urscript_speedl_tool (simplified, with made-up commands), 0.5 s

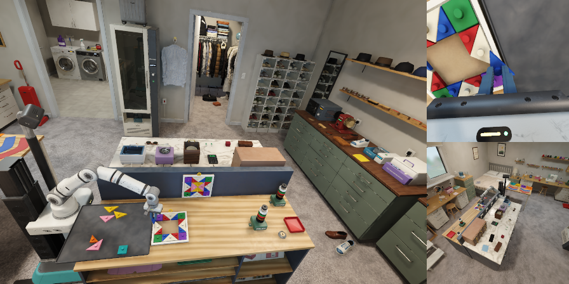R -256 1173 844, 0 100 -2, -99 0 11, 14. Base. Camera 1255, 7 53 85, 99 -13 0

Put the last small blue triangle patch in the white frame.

speedl(in_tool([-0.018, -0.065, 0.036, 0.01, 0.01, -0.65]), a=5)
rq_move(254)
set_base([0.000, 0.000, 0.000])
